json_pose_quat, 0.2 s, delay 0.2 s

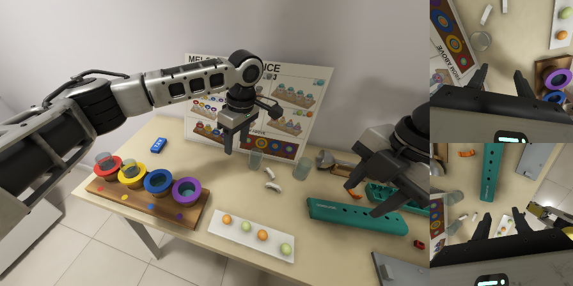R 331 -222 164, 1 0 -100, -91 -41 0, 46. L 488 18 112, -1 0 -100, -83 56 1, 57. Base. Head 10 42. Camera 122 15 441, 73 13 -67, 17 -98 0
{"right": {"position": [0.331, -0.222, 0.164], "rotation": [0.000, -0.841, 0.541, -0.003], "gripper": 0.046}, "left": {"position": [0.488, 0.018, 0.112], "rotation": [0.005, 0.467, -0.885, -0.001], "gripper": 0.057}, "base": [0.000, 0.000, 0.000], "head": [0.176, 0.733]}

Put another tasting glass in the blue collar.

{"left": {"position": [0.513, -0.040, 0.108], "rotation": [0.002, 0.466, -0.885, 0.002]}}
